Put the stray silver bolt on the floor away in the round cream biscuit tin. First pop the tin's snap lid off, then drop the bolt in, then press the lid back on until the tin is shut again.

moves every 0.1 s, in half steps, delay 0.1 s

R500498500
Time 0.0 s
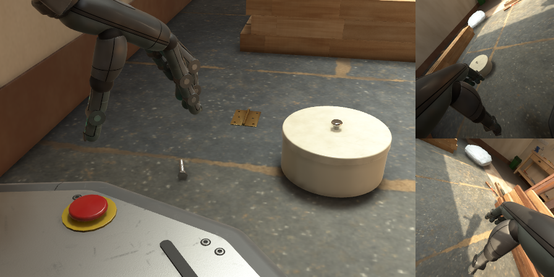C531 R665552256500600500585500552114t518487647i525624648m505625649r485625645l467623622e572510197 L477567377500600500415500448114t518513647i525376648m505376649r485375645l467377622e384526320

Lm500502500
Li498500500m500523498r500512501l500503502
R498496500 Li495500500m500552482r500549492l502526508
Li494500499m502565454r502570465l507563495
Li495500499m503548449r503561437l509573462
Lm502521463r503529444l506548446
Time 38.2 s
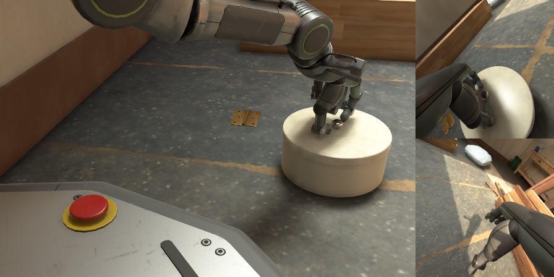C531 R665552255500600500585500552114t518487647i525624648m505625649r485625645l467623622e572510196 L556609441500600500431500428026t520475628i520413629m508448588r488452577l475454569e469524381

L487404481t501494499i501506499m500500496r500500496
L483390470t500503501i499495502m499500504r500500502l500500502
L477390463t500505502l500501503
L475402461i499494502
L478420465m500500502r500500502l500500502
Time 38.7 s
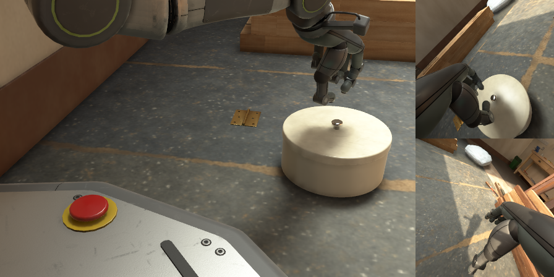C531 R665552255500600500585500552114t518487647i525624648m505625649r485625645l467623622e572510196 L553591438501600501431501428021t520471627i520417629m507448587r488452576l475453569e460529378

L486448477r500500502
Ll500500501
hold
hold
hold
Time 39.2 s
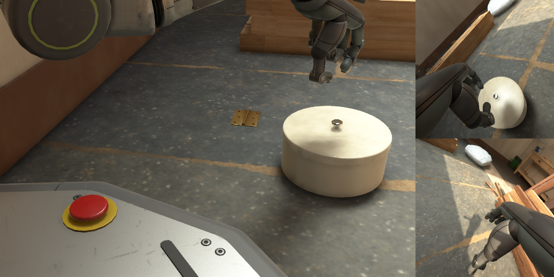C531 R665552255500600500585500552114t518487647i525624648m505625649r485625645l467623622e572510196 L550580433501600500431501428024t520473628i520415629m507448589r488452579l475454571e456530375

hold
hold
hold
hold
hold
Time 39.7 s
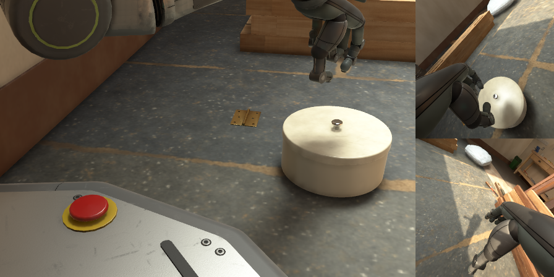C531 R665552256500600500585500552114t518487647i525624648m505625649r485625645l467623622e572510196 L551580433500600500431500428024t520473628i520415629m507448589r488452579l475454571e456530376

hold
hold
hold
hold
hold
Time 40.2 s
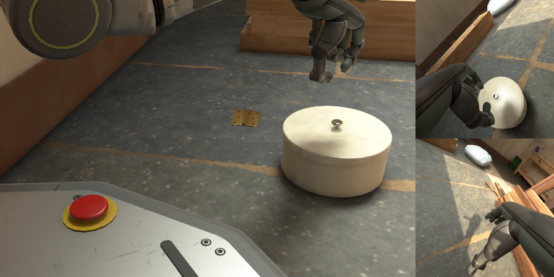C531 R665552256500600500585500552114t518487647i525624648m505625649r485625645l467623622e572510196 L551580433500600500431500428024t520473628i520415629m507448589r488452579l475454571e456530376

done
